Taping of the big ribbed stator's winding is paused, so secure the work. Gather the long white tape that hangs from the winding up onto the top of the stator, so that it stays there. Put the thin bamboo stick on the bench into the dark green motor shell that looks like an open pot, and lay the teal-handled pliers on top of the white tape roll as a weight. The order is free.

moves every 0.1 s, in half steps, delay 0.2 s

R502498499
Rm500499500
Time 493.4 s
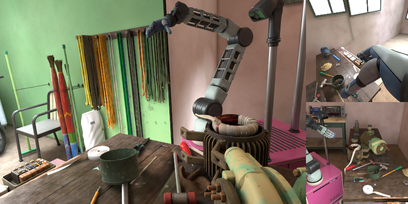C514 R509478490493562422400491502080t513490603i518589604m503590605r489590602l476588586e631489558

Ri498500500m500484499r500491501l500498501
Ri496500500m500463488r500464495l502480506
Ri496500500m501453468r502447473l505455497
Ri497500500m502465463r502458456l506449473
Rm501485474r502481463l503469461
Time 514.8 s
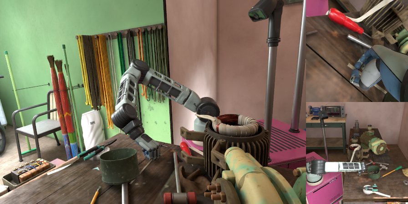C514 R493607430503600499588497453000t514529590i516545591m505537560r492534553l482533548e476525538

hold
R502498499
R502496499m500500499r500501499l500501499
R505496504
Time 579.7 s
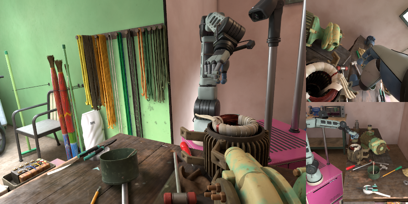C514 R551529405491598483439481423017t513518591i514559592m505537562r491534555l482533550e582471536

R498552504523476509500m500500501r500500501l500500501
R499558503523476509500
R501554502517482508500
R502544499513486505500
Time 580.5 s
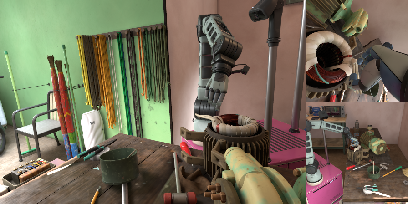C514 R549549407481598508465500406015t514520591i514560592m505537562r491534556l482533550e576471527

R502510499
R502522499
R500528500498500501500
R503526501
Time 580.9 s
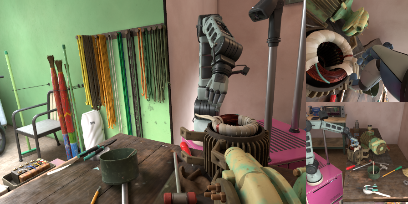C514 R549550407481598508465501406015t514520591i514560592m505537562r491534556l482533550e576471527

R503514501
hold
hold
R500502500
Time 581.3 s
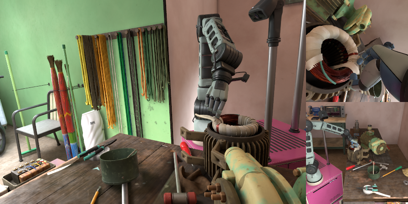C514 R549556407480598507465500406015t514520591i514559592m505537562r491534556l482533550e575471525

R500506500i499500500
R501512502i499500500
R501498502
hold
hold
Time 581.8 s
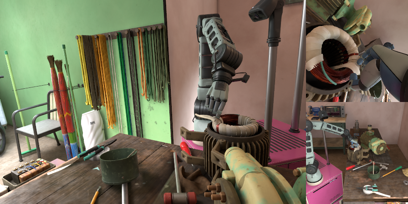C514 R550556406480598506466499406015t514520591i514559591m505537562r491534556l482533550e575471525

hold
hold
hold
R502496499501490502500t500502499i500499500
R502494499502480506500t500505498i501495499m500500498r500500498l500500498
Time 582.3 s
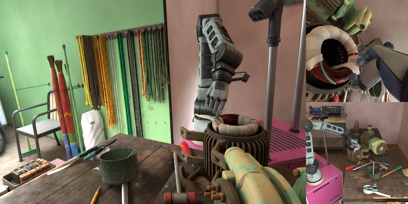C514 R549556407480598507465500406015t514520591i514559591m505537562r491534556l482533550e575471525

R504500499503476508500t500509497i501492497m500500497l501500498
R504508499503476508500t501509497i502492497r500500497l501500498
R503506501502486506500t500497501i500503501m500500502r500500501l500500501
Rm500500502
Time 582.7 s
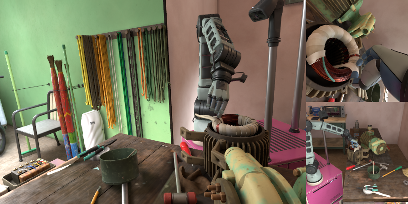C514 R550556406475597506479500402006t514526589i515553590m505537560r491534554l482533549e575471526

R502498499m500500502
hold
hold
R501502502
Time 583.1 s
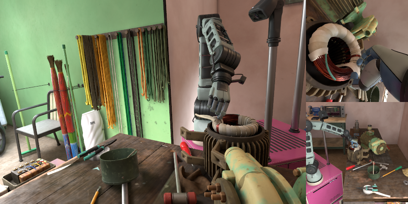C514 R550556406473596505483500402012t514522590i515557591m505536562r491534555l482533550e575471526

R501508502
R501510502
R501498502
hold
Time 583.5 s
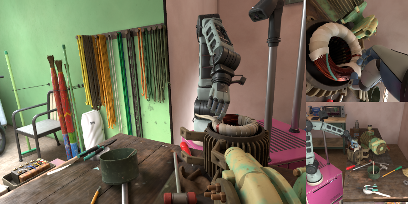C514 R550557406473596505483500402012t514522589i515558591m505536562r491534555l482533550e575471525

hold
hold
Rt500500501
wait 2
R502500499509502499500
R502502499517504496500
